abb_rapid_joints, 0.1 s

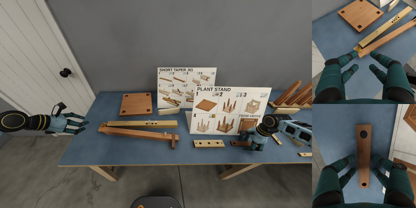R joints 67 81 -94 81 90 -62 3, 408 -528 15, 0 0 -100, 100 -5 0, 41, tips 19 -29 131, 19 28 131, -19 28 131, -19 -29 131. L joints 86 103 -98 118 108 -44 54, 440 369 174, 50 -41 -76, -64 -77 -1, 25, tips 18 21 131, 19 -21 131, -19 -21 131, -19 21 131. Torso joints 736. Base. Head 0 45. Camera 133 1 619, 71 0 -71, 0 -100 0
T_ROB_R: MoveAbsJ [66.6,80.7,-93.8,81.1,90.2,-62.5,3.3], vmax, fine, tool0;
T_ROB_R: g_MoveTo 40.5;
T_ROB_R: Set_thumb [18.8,-28.6,131.0];
T_ROB_R: Set_index [18.6,28.2,131.2];
T_ROB_R: Set_middle [-18.6,28.0,131.3];
T_ROB_R: Set_ring [-18.6,-28.6,131.1];
T_ROB_L: MoveAbsJ [86.1,103.5,-98.2,118.2,107.7,-43.5,53.8], vmax, fine, tool0;
T_ROB_L: g_MoveTo 25.4;
T_ROB_L: Set_thumb [18.3,20.8,131.3];
T_ROB_L: Set_index [18.6,-20.8,131.1];
T_ROB_L: Set_middle [-18.6,-21.1,131.2];
T_ROB_L: Set_ring [-18.6,20.7,131.1];
Set_torso [736.1];
Set_base [0.0,0.0,0.0];
Set_head [-0.1,45.1];

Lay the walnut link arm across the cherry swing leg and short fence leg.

T_ROB_R: MoveAbsJ [65.8,80.3,-93.5,80.6,90.3,-62.1,3.2], vmax, fine, tool0;
T_ROB_R: g_MoveTo 40.9;
T_ROB_R: Set_thumb [18.8,-28.1,131.1];
T_ROB_R: Set_index [18.6,28.3,131.2];
T_ROB_R: Set_middle [-18.6,28.3,131.4];
T_ROB_R: Set_ring [-18.6,-28.6,131.2];
T_ROB_L: MoveAbsJ [86.1,103.2,-98.1,118.0,107.6,-43.5,54.0], vmax, fine, tool0;
T_ROB_L: g_MoveTo 25.7;
T_ROB_L: Set_thumb [18.4,20.6,131.6];
T_ROB_L: Set_index [18.6,-21.5,131.4];
T_ROB_L: Set_middle [-18.6,-21.5,131.5];
T_ROB_L: Set_ring [-18.6,21.1,131.2];
Set_base [0.1,-0.1,0.0];
Set_head [-0.2,45.0];
